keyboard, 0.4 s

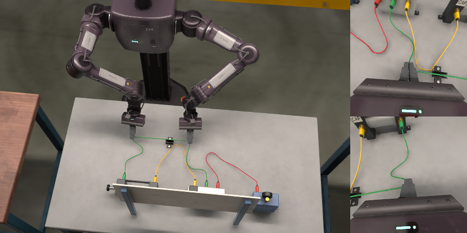R -235 1904 826, -11 77 -63, -98 1 18, 0. L 55 1904 801, -1 76 -64, -100 -1 1, 2. Base. Camera 1954, -1 90 44, 100 1 0

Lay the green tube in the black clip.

R> f24 s3 L> f24 s3 x2
